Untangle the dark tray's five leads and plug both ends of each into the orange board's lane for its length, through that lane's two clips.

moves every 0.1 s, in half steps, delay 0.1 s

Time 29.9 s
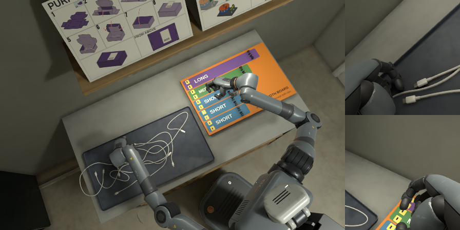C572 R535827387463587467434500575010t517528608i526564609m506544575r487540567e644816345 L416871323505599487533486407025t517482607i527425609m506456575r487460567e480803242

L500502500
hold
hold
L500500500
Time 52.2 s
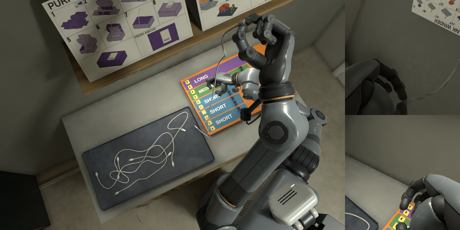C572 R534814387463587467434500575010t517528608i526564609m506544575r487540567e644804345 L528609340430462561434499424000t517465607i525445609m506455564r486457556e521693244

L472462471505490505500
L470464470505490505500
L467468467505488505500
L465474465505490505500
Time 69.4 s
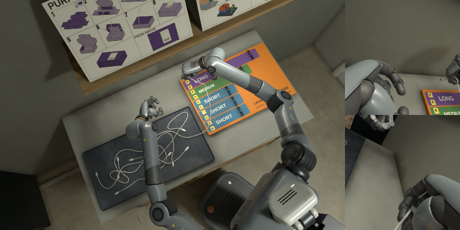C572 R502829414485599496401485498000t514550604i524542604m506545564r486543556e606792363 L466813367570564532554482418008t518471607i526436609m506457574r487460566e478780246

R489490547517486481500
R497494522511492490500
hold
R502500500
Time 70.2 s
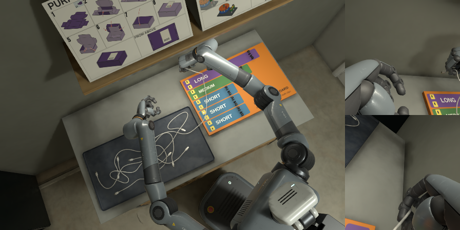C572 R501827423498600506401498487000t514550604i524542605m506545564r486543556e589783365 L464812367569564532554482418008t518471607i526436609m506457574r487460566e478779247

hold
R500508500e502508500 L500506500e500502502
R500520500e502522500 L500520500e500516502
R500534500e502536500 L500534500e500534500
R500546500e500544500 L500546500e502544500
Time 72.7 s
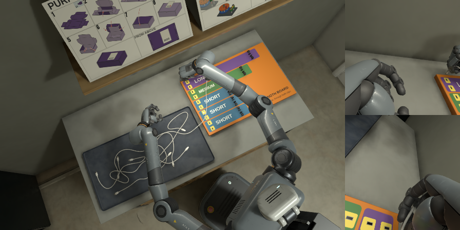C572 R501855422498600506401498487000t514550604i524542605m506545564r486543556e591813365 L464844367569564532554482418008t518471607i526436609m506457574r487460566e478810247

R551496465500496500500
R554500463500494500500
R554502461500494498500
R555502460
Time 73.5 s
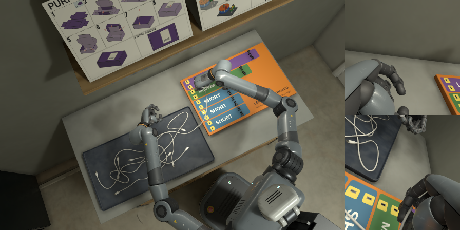C572 R523853406498600507402499481000t514550604i524542605m506545563r486543556e622817364 L464844367570564532554482418008t518471607i526436609m506457574r487460566e478810247

R523510438
R516510440
R505518452
R495522470
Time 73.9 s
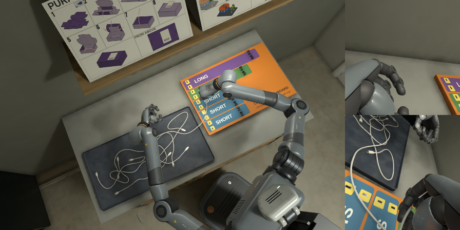C572 R528855393498600507402499481000t514550604i524542605m506545564r486543556e633816361 L464844367570564532554482418008t518471607i526436609m506457574r487460566e478810247

R488526481
R486526490
R489516495
hold
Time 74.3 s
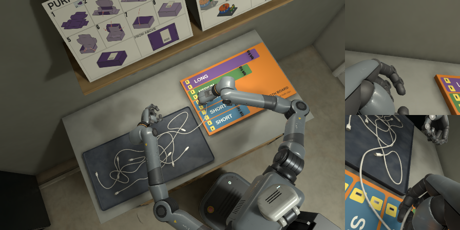C572 R526860388498600507402500480000t514550604i524542605m506545564r486543556e633818360 L464844367569564532554482418008t518471607i526436609m506457574r487460566e478810247

hold
hold
hold
Rt506510495
Rt503499507i500503508m500500502r500499503
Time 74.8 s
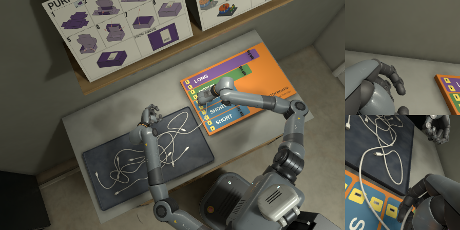C572 R525861388498600507402499480000t514550604i524542605m506545564r486543556e632819360 L464844367569564532554482418008t518471607i526436609m506457574r487460566e478810247

Rt498468520i502535522m500500506r500497506
Rt502444518i505559518m500498509r500499506
Rt503445511m500499508r500499506
Rt505462499i503533497m500500506r500500506
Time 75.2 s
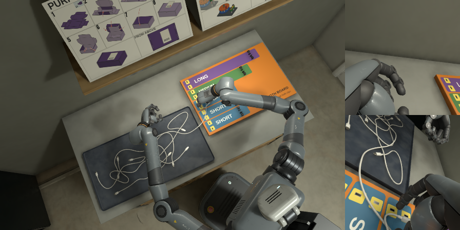C572 R525861388498600507402499480035t513514625i527586628m506543571r487541562e632819360 L464844367569564532554482418008t518471607i526436609m506457574r487460566e478810247

R500500498t503483497
hold
hold
hold
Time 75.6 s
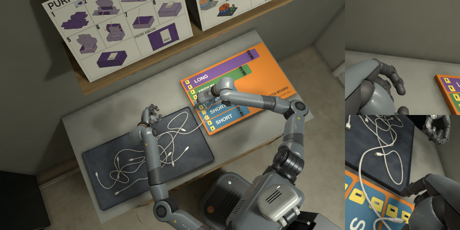C572 R525861388498600507402499480070t517487622i529603625m506544575r487541567e632819360 L464844367569564532554482418008t518471607i526436609m506457574r487460566e478810247

hold
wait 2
R500500500
hold
hold
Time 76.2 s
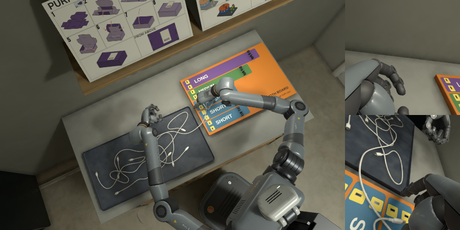C572 R525862388498600507402500480070t517487622i529603624m506544575r487541567e632819360 L464844367569564532554482418008t518471607i526436609m506457574r487460566e478810247

R500476500
R502452500
R504438501
R510438502498502500500t500502501i500498501
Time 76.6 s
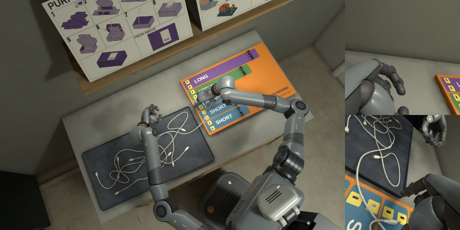C572 R525857388498600507402499481070t517487622i529603624m506544575r487541567e633817361 L464844367569564532554482418008t518471607i526436609m506457574r487460566e478810247

R521448507491516502500t500508502i499492501
R530458513482532506500t500511501i499489500
R543464518475542509500t500513501i499489499
R554466523471548510500i499491494
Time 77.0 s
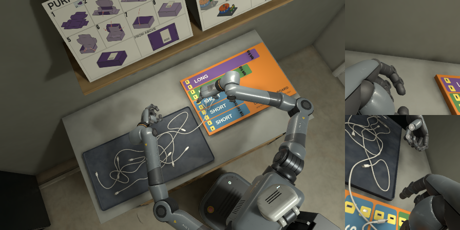C572 R529845389496600500400496493060t517493623i528595626m506544575r487541567e637812361 L464844367570564532554482418008t518471607i526436609m506457574r487460566e478810247

R558468524469552509500i499489487
R560470524469552509500t500503496i499489485
R560472524469550509500t500506492i499490489
R558472522469550509500t500512484i499490495
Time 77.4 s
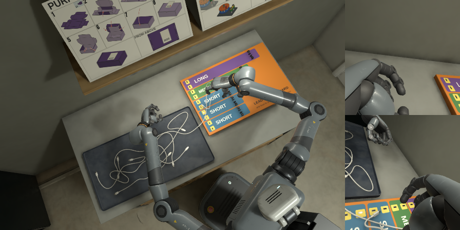C572 R542837394485597481406491532042t517503623i527580613m506544575r487541567e649810354 L464844367570564532554482418008t518471607i526436609m506457574r487460566e478810247

R557470522471550508500t500511486i499490499
R555472521473548508500t500510491i500495500
R543478516478538507500t500510497i500496500
R533486510485526505500t500505499
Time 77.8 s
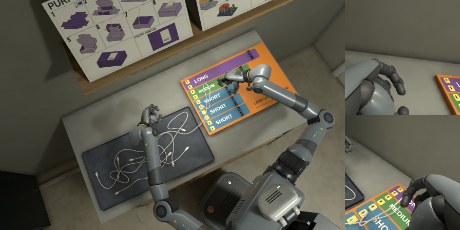C572 R554831398468590469425496566024t517516608i526569609m506544575r487541567e658813346 L464844367570564532554482418008t518471607i526436609m506457574r487460566e478810247

R515492506492514500500t500503500
Rt500502500
R500500500500500500500t500503500
Rt500500499i500499500
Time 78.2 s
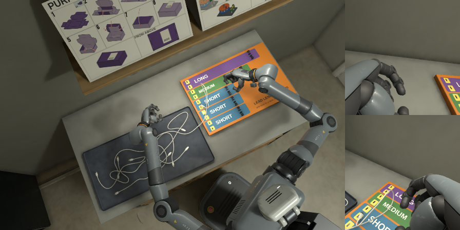C572 R558828399462587467434500575017t517522608i526567609m506544575r487541567e660814343 L464844367569564532554482418008t518471607i526436609m506457574r487460566e478810247

Rt500504498i499494498m500500498r500500498
Rt500501500i500499500m500499500r500499500
Rt500505500i500497499m500500499r500500498
Rt500500501i500503501m500500501r500500501
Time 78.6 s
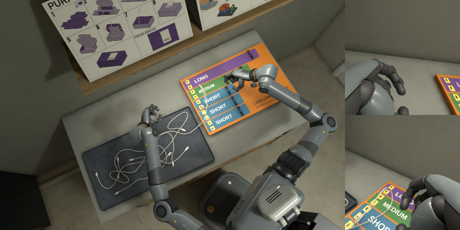C572 R558829399462587467434500575011t517526607i525563608m506544574r487540566e660815343 L464844367569565532554482418008t518471607i526436609m506457574r487460566e478810247

hold
Ri500503501
hold
hold
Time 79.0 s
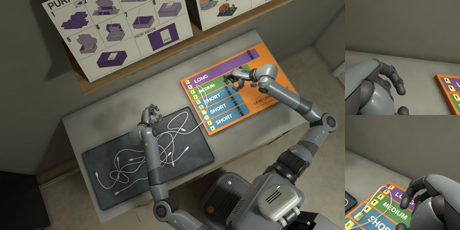C572 R558829399462587467434500575012t517526607i526566609m506544575r487540567e660815343 L464844367569564532554482418008t518471607i526436609m506457574r487460566e478810247

hold
hold
hold
hold
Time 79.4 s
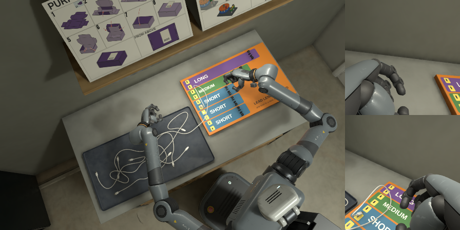C572 R558829399462587467434500575013t517526608i526567609m506544575r487540567e660815343 L464844367569564532554482418008t518471607i526436609m506457574r487460566e478810247

hold
hold
hold
hold
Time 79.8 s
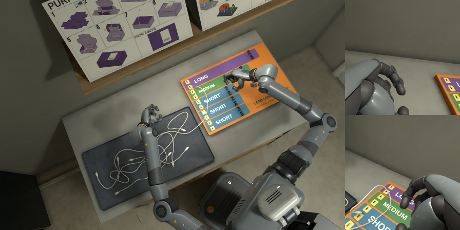C572 R558829399462587467434500575013t517526608i526567609m506544575r487540567e660815343 L464844367569564532554482418008t518471607i526436609m506457574r487460566e478810247

hold
hold
hold
hold
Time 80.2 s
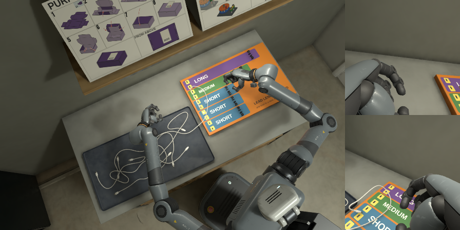C572 R558829399462587467434500575013t517526608i526567609m506544575r487540567e660815343 L464844367569564532554482418008t518471607i526436609m506457574r487460566e478810247

hold
hold
hold
hold
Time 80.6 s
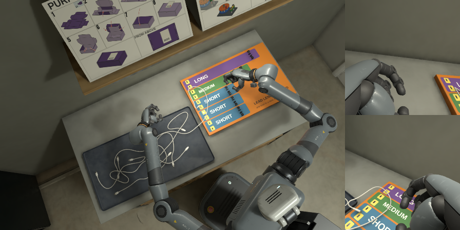C572 R558829399462587467434500575013t517526608i526567609m506544575r487540567e660815343 L464844367569564532554482418008t518471607i526436609m506457574r487460566e478810247

hold
hold
hold
hold
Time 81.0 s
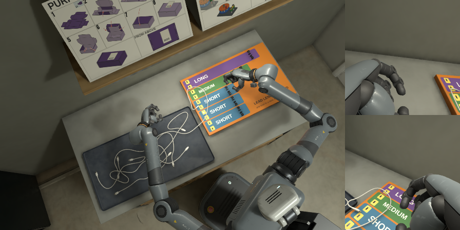C572 R558829399462587467434500575013t517526608i526567609m506544575r487540567e660815343 L464844367569564532554482418008t518471607i526436609m506457574r487460566e478810247

hold
hold
hold
hold
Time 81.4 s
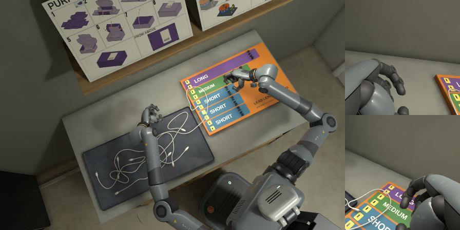C572 R558829399462587467434500575013t517526608i526567609m506544575r487540567e660815343 L464844367569564532554482418008t518471607i526436609m506457574r487460566e478810247

hold
hold
hold
L508500494501516506500
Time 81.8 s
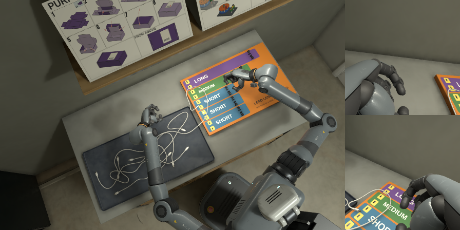C572 R558829399462587467434500575013t517526608i526567609m506544575r487540567e660815343 L464844367569564532554482418008t518471607i526436609m506457574r487460566e478810247

L515502487503532513500
L521500482504544517500
L526502477504552519500
L528500476504556519500
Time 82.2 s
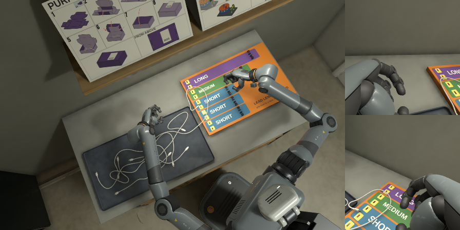C572 R558829399462587467434500575013t517526608i526567609m506544575r487540567e660815343 L467844364569569522541487410008t518471607i526436609m506457574r487460566e480809250

L529502474505556522500
L531502474505556522500
L531502474505558522500
L531502474503558521500
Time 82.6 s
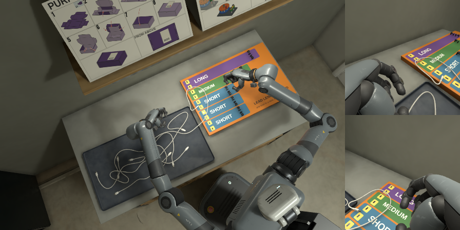C572 R558829399462587467434500575013t517526608i526567609m506544575r487540567e660815343 L473845357560580494498494400009t518471607i526436609m506457574r487460566e485804258

L531502474503556521500
L533502473505556522500
L534502471505556522500
L532504469506556520500
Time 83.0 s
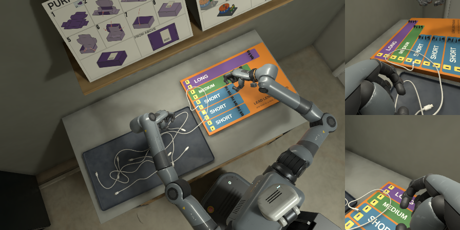C572 R558829399462587467434500575013t517526608i526567609m506544575r487540567e660815343 L479846352542588477462494408009t518471607i526436609m506457574r487460566e491799266

L532504469508556516500e488506489
L530502470515556508500
L530504468520556501500
L528504468523556499500
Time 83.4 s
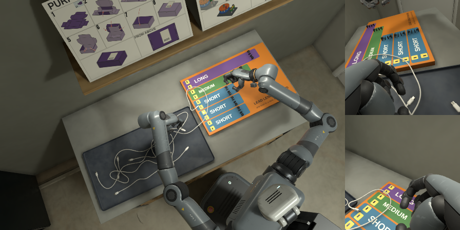C572 R558829399462587467434500575013t517526608i526567609m506544575r487540567e660815343 L485847345518594470427492432009t518471607i526436609m506457574r487460566e489801263

L529504466521556499500
L530502468521556499500
L530504468521556499500
L528504468521556499500e488512481
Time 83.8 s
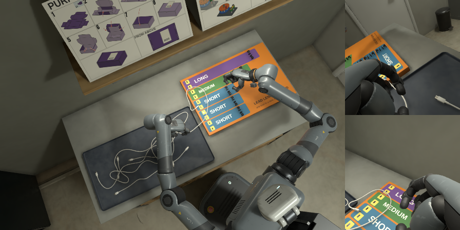C572 R558829399462587467434500575013t517526608i526567609m506544575r487540567e660815343 L491848339507598481405501468009t518471607i526436609m506457574r487460566e485807258

L526504467521556499500
L524506469521556499500
L523508473521554499500e487500485
L520510476519552498500e483480486
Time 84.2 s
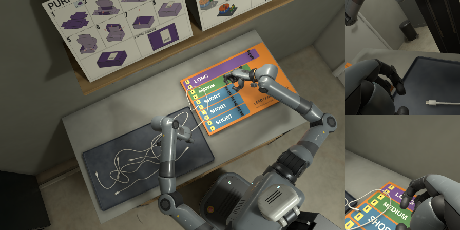C572 R558829399462587467434500575013t517526608i526567609m506544575r487540567e660815343 L497849331502600498401502516009t518471607i526436609m506457574r487460566e483810254

L515514479516548500500e486480489
L515530481511532498500e493502488
L514546483504512499500e495520485
L509552490
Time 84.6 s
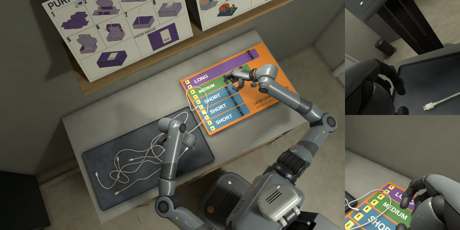C572 R558829399462587467434500575013t517526608i526567609m506544575r487540567e660815343 L501853327504599510412499548009t518471607i526436609m506457574r487460566e480808251

L503546497500500500500
L502526500
hold
hold
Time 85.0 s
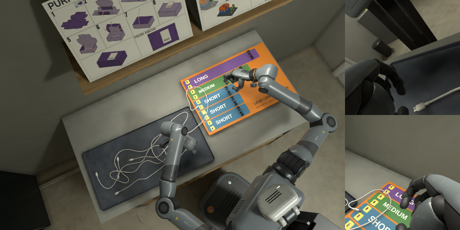C572 R558829399462587467434500575013t517526608i526567609m506544575r487540567e660815343 L502862326504599510413499549009t518471607i526436609m506457574r487460566e480812249

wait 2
L498500500
hold
L498498500
L498498500
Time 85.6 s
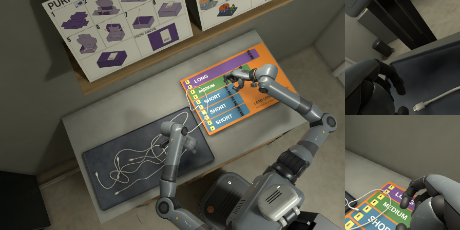C572 R558829399462587467434500575013t517526608i526567609m506544575r487540567e660815343 L502862326504599510413499549009t518471607i526436609m506457574r487460566e480812249

hold
hold
L496518493505498495500i500501500
L493534488510496492500
L492536490510496492500
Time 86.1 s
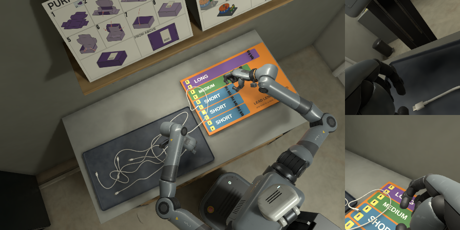C572 R558829399462587467434500575013t517526608i526567609m506544575r487540567e660815343 L502864326505599512413499549008t518471607i526436609m506457574r487460566e480813248

L495530495506498493500
L500526498
L503522503
R500500500 L501514502
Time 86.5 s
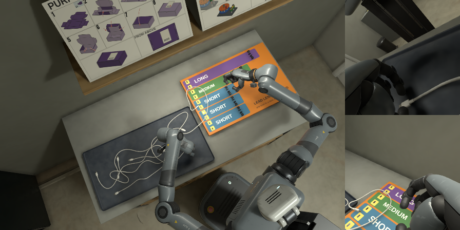C572 R558829399462587467434500575013t517526608i526567609m506544575r487540567e660815343 L501871324510598516412501547008t517471607i525437609m506457574r487460566e480818244

hold
L500504500i500499501
hold
Lt500498500i500501501
Lt500496500i500504501
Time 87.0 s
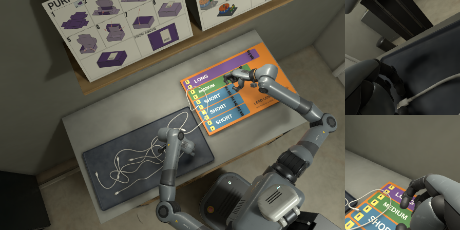C572 R558829399462587467434499575013t517526608i526567609m506544575r487540567e660815343 L501872324510598516412501547008t518471607i525437608m506457574r487460566e480818245

L500502500
L498500500t500496500i500504500
Li500504500
Lt500498500i500505500
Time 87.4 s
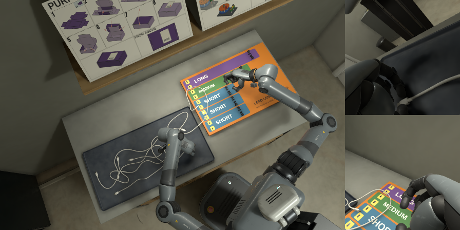C572 R558829399462587467434500575013t517526608i526567609m506544575r487540567e660815343 L501872324510598516412501547002t518467607i525441608m506457574r487460566e480818245

L500500500502500500500t500497500
Lt500501500i500499500
L498502500t501497498i500503498m500500499r500500499
Lt501492496i499507496m500500497r500500497
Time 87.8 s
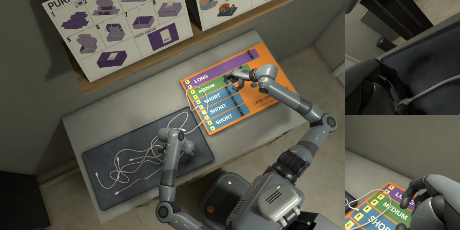C572 R558829399462587467434499575013t517526608i526567609m506544575r487540567e660815343 L501872324510598517412501547000t517466608i525443609m506457574r487460566e480818244

Lt501495497i500505497
Lt501494498i500506497m500500497r500500497
Lt501493498i500507497m500500497r500500497
Lm500500497r500500497
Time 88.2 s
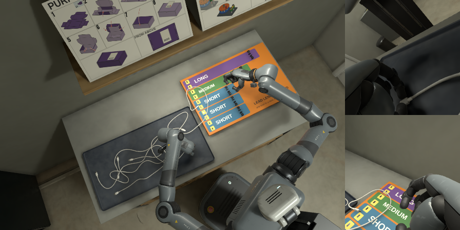C572 R558829399462587467434500575013t517526608i526567609m506544575r487540567e660815343 L501872324510598517412501547000t517465607i525444608m506456571r487460563e480818244

Lt501492497i499508496m500500497r500500497
L500500500t501491496i499509495m500500497r500499498
R500492500e502488500 L500494500e500492500
R500478500e502474500 L500480500t501490496i499510494m500499498r500499498e500480500
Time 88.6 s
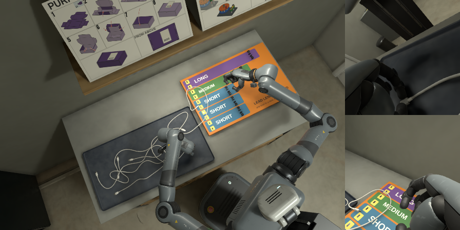C572 R558829399462587467434500575013t517526608i526567609m506544575r487540567e660815343 L501872324510598517412501547000t517465607i525444609m506456567r487459560e480818244

R500464500e500464502 L500464500t502489495i499511494m500499498r500499498e500466500
R500452498e498460501 L500454498t503490495i499510494m500499498r500499498e500458500
R500448498e498456501 L500448500t503493497i500506497m500499498r500499498e500454500
R500452500e500454502 L500450500t503494498e500454500
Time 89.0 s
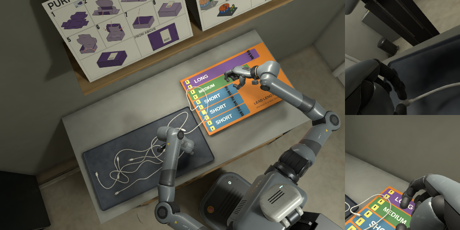C572 R558821399462587467434500575013t517526608i526567609m506544575r487540567e660808344 L501865324510598517412501547000t516465608i525445609m506455565r487458558e480812244

R500458500e500456502 L502456500m500500499e500456500
R500458500e500458500 L500458500e500458500
R500456500e500458502 L500458500t502494497e500458500
R500460500e500460500 L500462500e500460500
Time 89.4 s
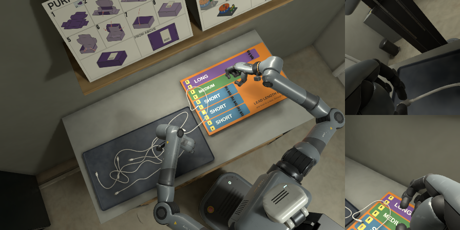C572 R558810399462587467434500575013t517526608i526567609m506544575r487540567e660798344 L501853325510598517412501547000t517466608i525445609m506455564r486457556e480802244

R500464500e500462500 L500464500e500462500
R500464500e500462500 L500464500e500464500
R500464500e500464500 L500464500e500464500
R500472500e500466498 L500472498e502466500
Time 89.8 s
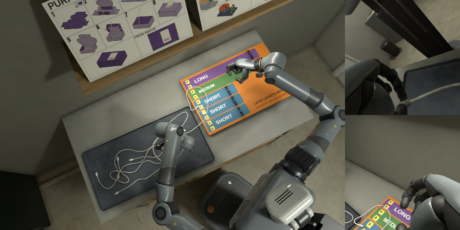C572 R558802399462587467434500575013t517526608i526567609m506544575r487540567e660789344 L501846325510598517412501547000t517466608i525445609m506455564r486457556e480793244

R500486498e501476496 L500486498e502478500
L500496500
hold
hold
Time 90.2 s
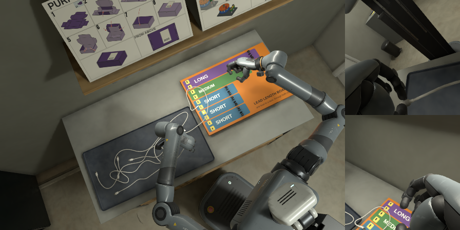C572 R558799399462587467434500575013t517526608i526567609m506544575r487540567e661784343 L501842324510598517412501547000t517466608i525445609m506455563r486457556e480788244

hold
L495470495510488500500
L490438489521476499500
L486412482531466497500t503493497
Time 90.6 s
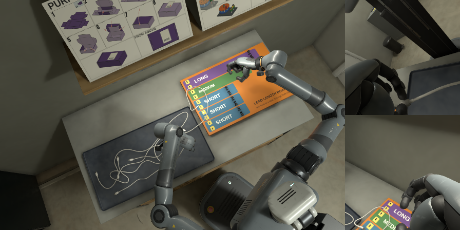C572 R558799400462587467434500575013t517526608i526567609m506544575r487540567e661784343 L500838325508597522409498541000t517466608i525445609m506455564r486457556e478788242

L482396479538458495500t503492496i500507496
L482386479542456496500t503491495
L483384484542454496500t503490495i500509495e484490395
L485384486542454496500t503488494i499510494
